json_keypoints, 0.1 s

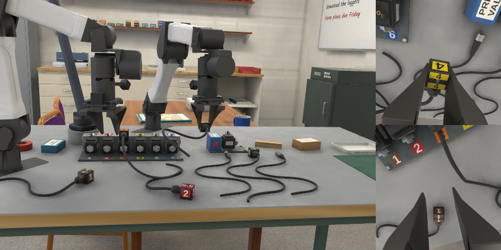R 246 -121 103, 1 0 -100, 89 45 1, 38. L 410 99 105, 6 -3 -100, 75 66 2, 27. Camera 904 -769 331, -52 82 -22, 84 54 4
{"right": {"points": [245.5, -121.3, 222.6, 220.3, -133.9, 102.4, 272.3, -107.6, 102.8]}, "left": {"points": [402.5, 102.7, 225.1, 427.8, 114.1, 106.0, 392.1, 83.1, 104.8]}}

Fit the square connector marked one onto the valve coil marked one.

{"right": {"points": [261.8, -170.2, 215.2, 235.3, -179.6, 95.0, 290.2, -160.0, 95.5]}, "left": {"points": [402.5, 102.8, 225.1, 424.0, 110.9, 105.8, 395.8, 86.4, 104.9]}}
